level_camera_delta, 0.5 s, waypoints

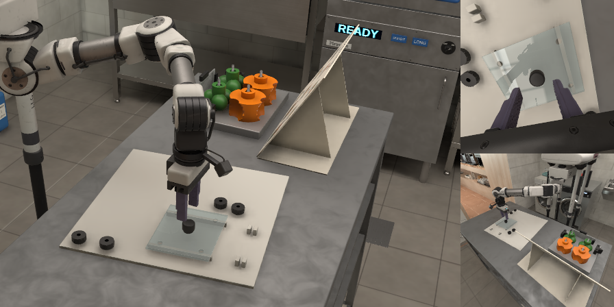R -50 796 1090, -2 100 0, -37 -1 -93, 48. Base. Camera 1760, 3 52 86, 100 -5 0

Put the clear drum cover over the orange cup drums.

R502546497500500499500 B500500500
